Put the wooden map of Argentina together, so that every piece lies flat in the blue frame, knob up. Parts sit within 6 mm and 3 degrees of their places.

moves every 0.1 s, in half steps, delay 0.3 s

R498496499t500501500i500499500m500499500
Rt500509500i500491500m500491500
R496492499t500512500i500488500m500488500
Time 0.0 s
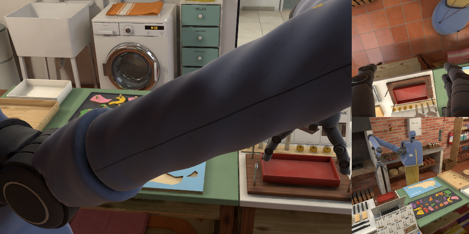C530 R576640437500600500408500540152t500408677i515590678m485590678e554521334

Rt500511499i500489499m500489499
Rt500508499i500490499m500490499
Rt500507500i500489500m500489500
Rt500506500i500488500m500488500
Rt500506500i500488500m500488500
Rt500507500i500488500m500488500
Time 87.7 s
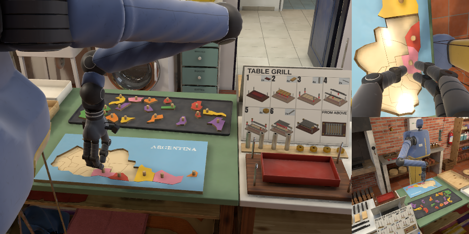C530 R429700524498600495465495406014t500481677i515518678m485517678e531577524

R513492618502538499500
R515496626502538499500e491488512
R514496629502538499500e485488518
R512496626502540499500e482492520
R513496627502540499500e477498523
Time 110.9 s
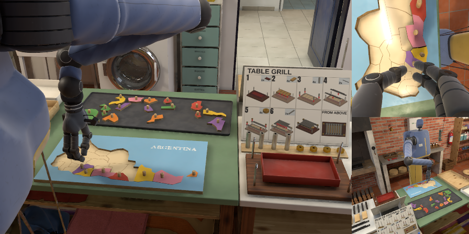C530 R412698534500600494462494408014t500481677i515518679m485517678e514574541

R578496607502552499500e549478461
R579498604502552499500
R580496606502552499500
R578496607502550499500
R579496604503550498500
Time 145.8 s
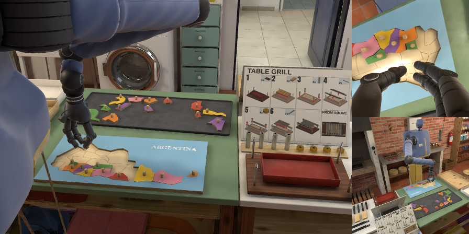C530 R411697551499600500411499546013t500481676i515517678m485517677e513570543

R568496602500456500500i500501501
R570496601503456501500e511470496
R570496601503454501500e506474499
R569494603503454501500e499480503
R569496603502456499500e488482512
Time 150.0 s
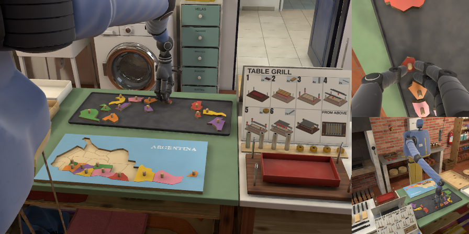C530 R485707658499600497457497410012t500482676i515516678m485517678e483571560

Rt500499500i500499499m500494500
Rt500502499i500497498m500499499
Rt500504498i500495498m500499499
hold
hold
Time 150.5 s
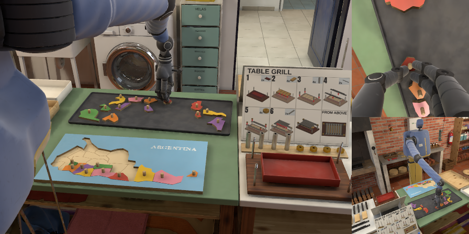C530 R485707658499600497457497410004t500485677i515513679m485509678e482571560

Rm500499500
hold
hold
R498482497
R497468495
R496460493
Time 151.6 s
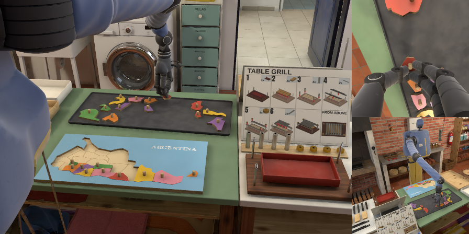C530 R483699656499600497456497410002t500486676i515513679m485508677e489563558

R425488410498522501500
R416494399498526501500
R411498395499526503500e547508469
R412498396499526503500e535510477
R412498396498526501500e525514480
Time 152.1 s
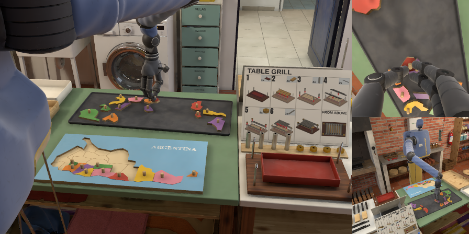C530 R466696635499600498440498420002t500486676i515513679m485508677e508559548

R412500396497526502500e519518484
R412498396497526502500e513520487
R413498394498526501500e508524490
R411498395498526501500e501526495
R413500398498526501500e494524501
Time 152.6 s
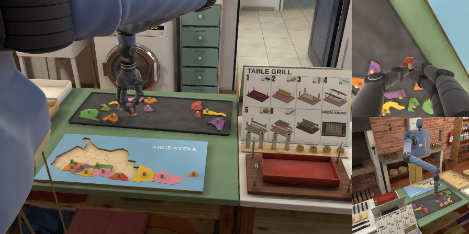C530 R443697607498600499423498437002t500486676i515513679m485508677e516561542

R411500395498526501500e487528505
R411500395498526501500e480530510
R413498398498526501500e473528514
R414498395497526502500e468528517
R415498397498526501500
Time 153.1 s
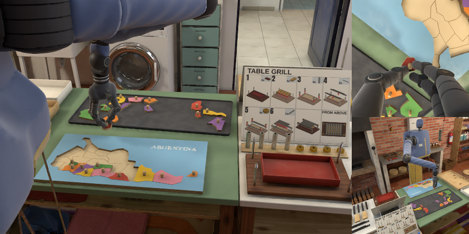C530 R420697580498600500409498458002t500486676i515513679m485508677e514567543

R413498398498526501500
R420500406498524501500
R428504415497520499500e445530526
R441506428499516498500e446516527
R451508441500514500500e444490531
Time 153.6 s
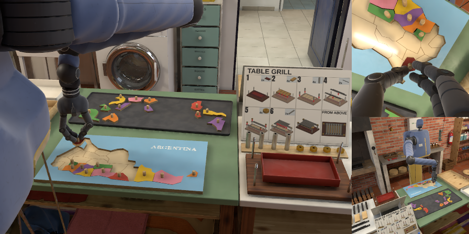C530 R397697553497600500402497481002t500486676i515513679m485508677e502576549

R466506460498510501500e461488521
R476504472498506501500e480500510
R488502484
R495500491500502500500
hold
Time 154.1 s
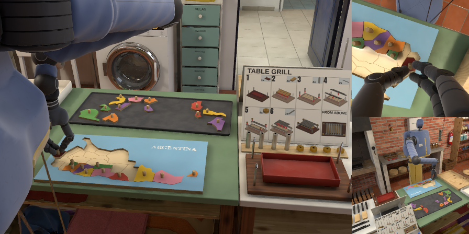C530 R386699539497600500400497492002t500486676i515513679m485508677e488576556

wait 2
R497498499
hold
R498500501
hold
R497498499
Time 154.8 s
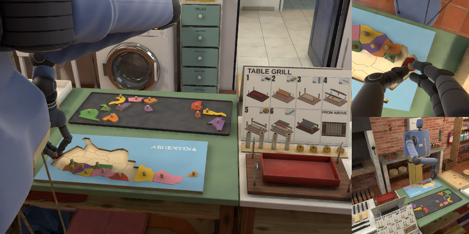C530 R385700538497600500400497493002t500486676i515513679m485508677e487577556

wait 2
R498510497
R500522496
R500524496
R499520498501500502500
R499516498
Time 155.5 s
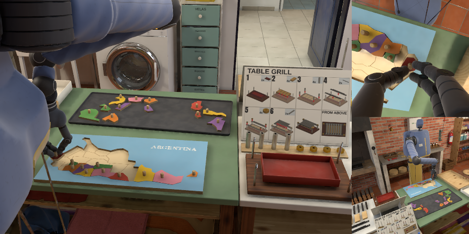C530 R385701538497600500400497493002t500486676i515513679m485508677e487579556

R498512497
R495506496
R492502495
R492500495
R495500496
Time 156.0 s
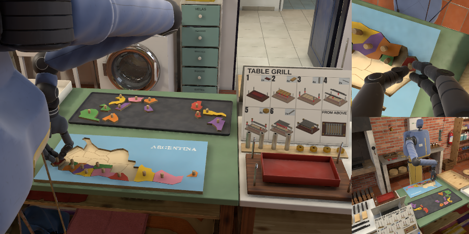C530 R385707538496600500400496493002t500486676i515513679m485508677e488583555

R498500497
R499500498
R499500498
hold
hold
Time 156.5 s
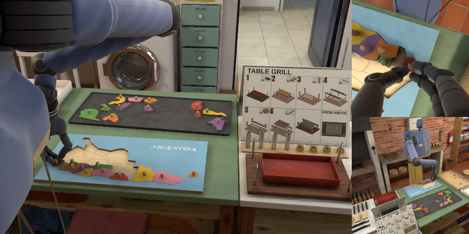C530 R385707537496600501400496493002t500486676i515513679m485508677e487583555

R499500498
R499502498t500503499i500496499
Rt500501500i500499500
Rt500499500i500501500m500501500
Rt500497500i500502500m500503500
Rt500496500i500503500m500504500
Rt500495501i500504500m500505500
Rt500495501i500504500
Rt500495501i500504500m500502500
R499498498t500494501
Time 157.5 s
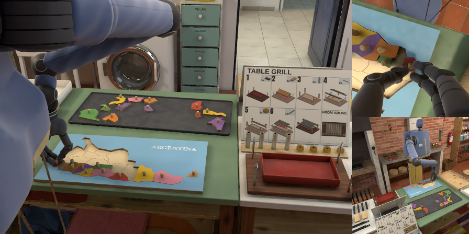C530 R385708538496600500400496493006t500485676i515515679m485511677e487583555

R496488498i500501500
R496474498t500495501
R498466501t500501501m500503501
R501466506t500503500i500499500e509470504
R507470519500504500500m500503501
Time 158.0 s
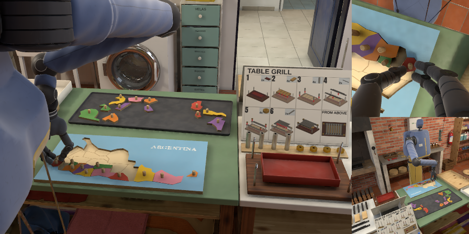C530 R384706537496600501400496493015t500479676i515519679m485513677e487582555

R514474536499508498500m500502500
R525480557499514498500
R535484577500518500500
R544490593500522500500e549476480
R547494605500524500500e543478481
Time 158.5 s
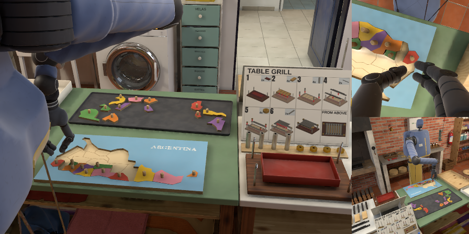C530 R387698544496600501400496497014t500481677i515518679m485517678e491575555

R547496609500526500500e535484484
R546496608500526500500e527490486
R549496608502526499500e522490489
R549496608502526499500e515490493
R549498608502526499500e511492496
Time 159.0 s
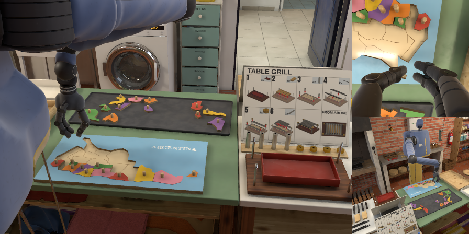C530 R400697571496600500402496519014t500481677i515518679m485517678e501570551

R548498607502526499500e502500499
R549496608502526499500e495500503
R549496608502526499500e488498507
R548496607502524499500e481498511
R545498606503524501500e477506512
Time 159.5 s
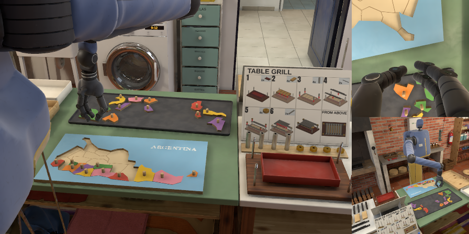C530 R414697601497600501410497543014t500481677i515518679m485517678e502568551

R544502600503524501500e470510516
R538506587502522499500
R531512570503518498500
R525514557503514498500
R516514539503510498500
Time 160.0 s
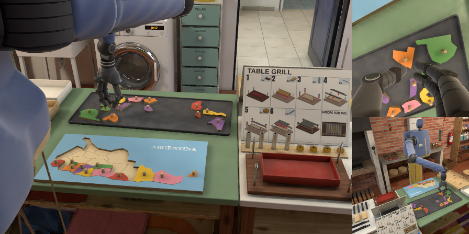C530 R427698630497600501422497562014t500481677i515518679m485517678e495568555

R507510524502506499500
R503504512
R500500504
hold
hold
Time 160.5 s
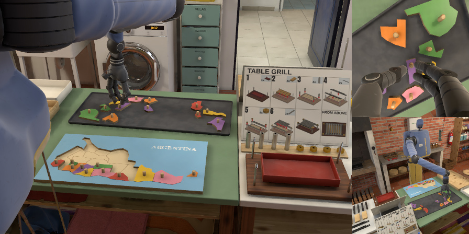C530 R432702642497600502429497570014t500481677i515518679m485517678e489572557

hold
R497498499
R497500499
R497510499502502499500
R496518500
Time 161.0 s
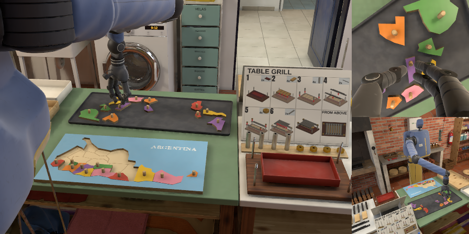C530 R433702643497600502428497570014t500481677i515518679m485517678e489572557

R496522500
R497518499
R499510498
hold
hold
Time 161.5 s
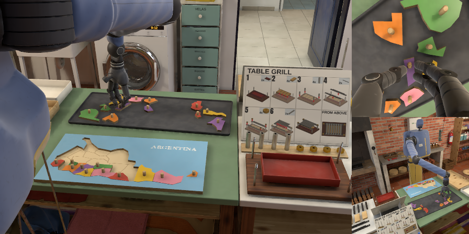C530 R432707643498600503429497570014t500481677i515518679m485517678e487575557

Rt500504500i500495499m500496500
Rt500505500i500494499
Rt500505500i500494500m500496500
Rt500505500i500495500m500495500
Rt500500499i500501500
Rt500499499m500495500
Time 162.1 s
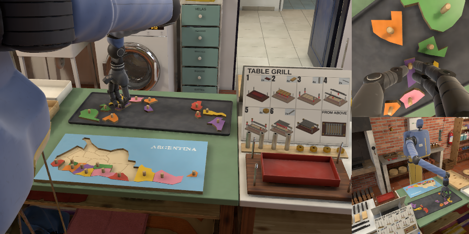C530 R432707643498600503429496570006t500485677i515514678m485514678e487575557

Rt500502499i500497499m500500499
Rt500506499i500494499m500499499
hold
hold
Ri500495498
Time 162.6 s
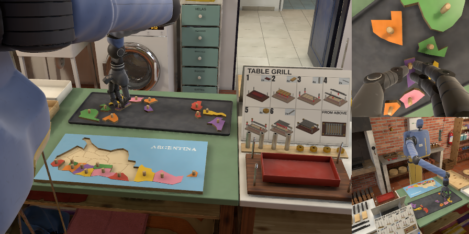C530 R432707643498600503429496570003t500486676i515513678m485509677e487575557

Ri500494498
hold
hold
hold
R498496497
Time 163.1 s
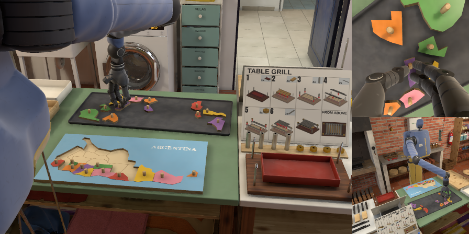C530 R432707643498600503429496570002t500487677i515513679m485509677e487575557

hold
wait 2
R499482498
R498468497e499482505
R497460495
R495462487500498500500
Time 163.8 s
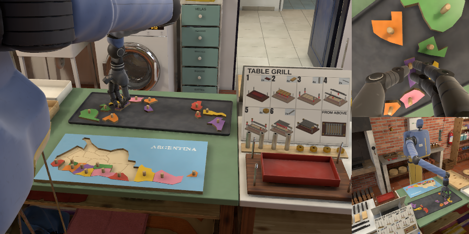C530 R432707643498600503429496570002t500487677i515513679m485509677e488575557

R491468482500488500500
R487476475500478500500
R483484459499462498500
R477488446499448498500
R471492436500438500500e516478495
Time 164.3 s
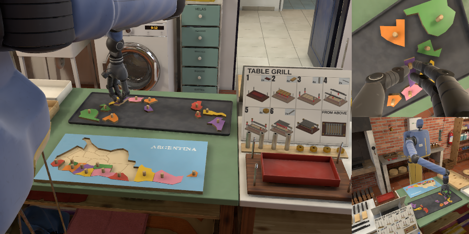C530 R431698641498600504425496566002t500487677i515514679m485509677e492568556

R468494428500430500500e514476496
R469496425498428501500e509480499
R467498426497428499500
R466498427500428500500
R466498427500428500500
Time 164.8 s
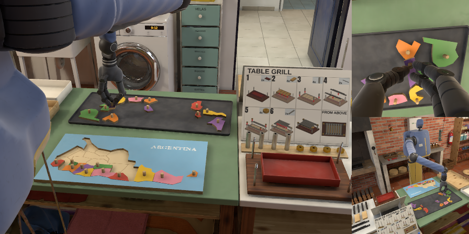C530 R425697625497600502402497517002t500487677i515514679m485509677e497562554

R469496425497426499500e494476506
R467496426497428499500e490476506
R465498426500428500500e491482505
R467498426500428500500e490482506
R468500424497428499500e483488510
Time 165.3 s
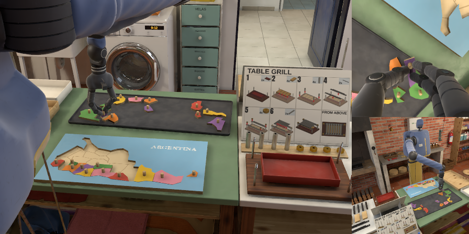C530 R416697605497600499413497450002t500487677i515514679m485509677e497555555

R467496426497428499500e483484510
R468498428500430500500e480484514
R467496426500428500500e477482512
R466494427500428500500e469482514
R467502426497430499500e468492517
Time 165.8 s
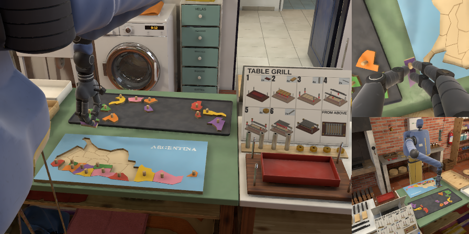C530 R408697585499600498464497407002t500487677i515513679m485509677e493550557

R471500431497434499500
R474502441500440500500
R476506449500450500500e500536500
R481506460498462501500
R489508469497474499500
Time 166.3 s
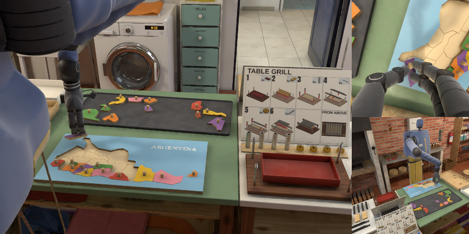C530 R400697566501600497528497404002t500487677i515514679m485509677e485546561

R490506480499482498500
R493502488500490500500
R496498493500496500500
R498498497
hold
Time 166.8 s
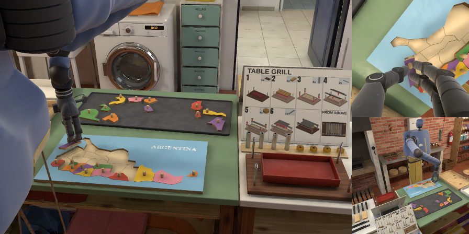C530 R396699558502600497555496416002t500487677i515514679m485509677e483552562

hold
hold
R497510499498498497500
R499522498494498494500
R499524498
R499520498499500498500
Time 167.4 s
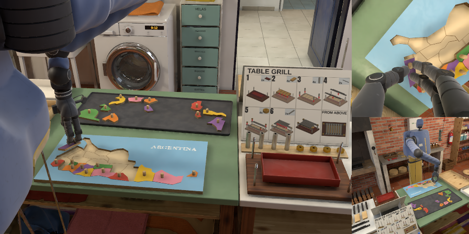C530 R396700558502600497556496417002t500487677i515514679m485509677e482552562

R499514498
R499510498
R498506501
R497502502
R498500504
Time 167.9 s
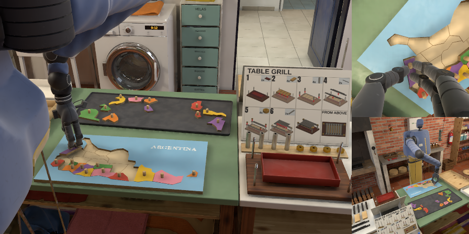C530 R396706558505600494556492418002t500487677i515514679m485509677e479556563

R498500504
R498500501
hold
hold
Rt500502499i500497499
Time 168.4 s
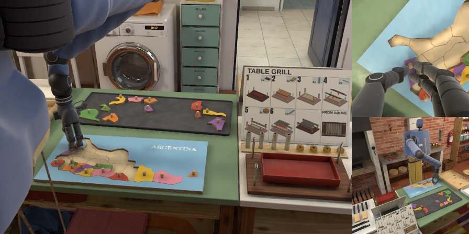C530 R396707559505600494556492418002t500487677i515514679m485509677e479557563

Rt500501500i500499500
Rt500498500i500502500m500502500
Rt500497500i500503500m500503500
Rt500496500i500504500m500505500
Rt500493500i500505500m500507501
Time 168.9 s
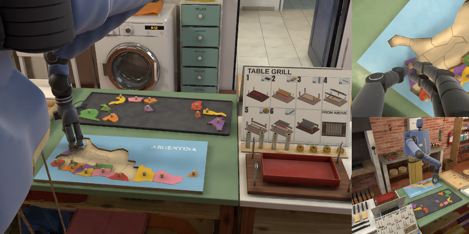C530 R396707559505600494556492418002t500487677i515514679m485509677e479557563

R498498497t500495500i500503499m500507501
hold
Ri500500499
hold
R499492498m500501500
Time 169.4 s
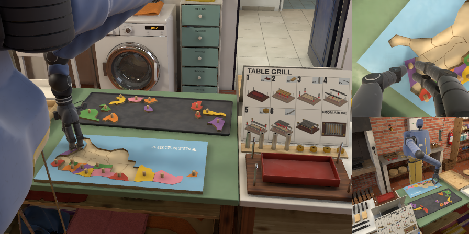C530 R396707559505600494556492418016t500480677i515520679m485517678e479557563

R501480497
R502472499
R504468500
R513468506500498500500t500503499i500498499m500498499e516472495
R524472513t500505498i500497499m500497499
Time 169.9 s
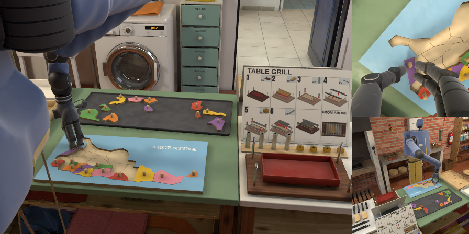C530 R397704559505600494556493418017t500479677i515519678m485519678e480555563

R543476525500496500500t500502500i500499500m500499500
R570480535500492500500t500502500i500498500m500498500e581506463
R592488545500490500500t500498501i500500501m500500501e598510453
R607496550500490500500
R610496555500490500500
